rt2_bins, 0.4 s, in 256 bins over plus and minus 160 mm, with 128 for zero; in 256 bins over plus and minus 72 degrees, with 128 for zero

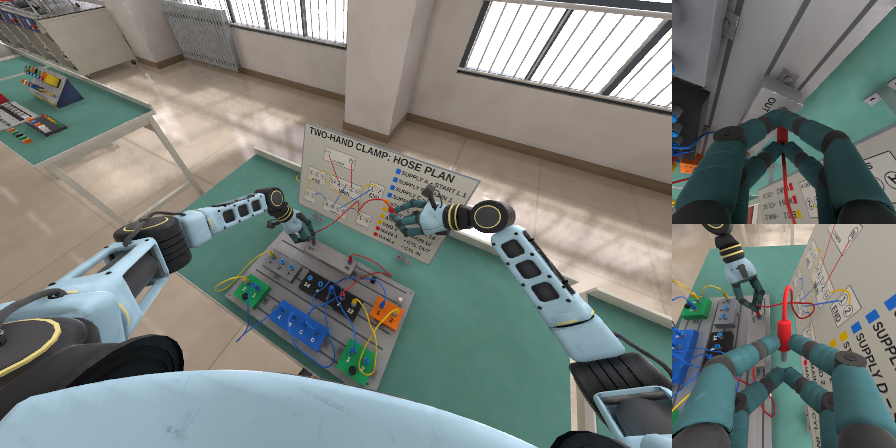R 530 -85 277, 32 73 -60, 92 -40 0, 5, tips 19 -10 130, 19 11 130, -19 5 130, -19 -5 130. L 545 197 84, 8 -42 -91, 99 17 0, 0, tips 18 2 130, 19 -6 133, -19 -8 132, -19 6 133. Base. Camera 125 13 767, 58 11 -81, 18 -98 0

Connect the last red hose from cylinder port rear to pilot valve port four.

0 127 128 128 128 128 128 255 128 128 128 128 128 128 128 128 128 128 128 128 127 128 121 128 128 128 255 129 136 137 128 120 144 128 119 144 128 136 144 128 128 128
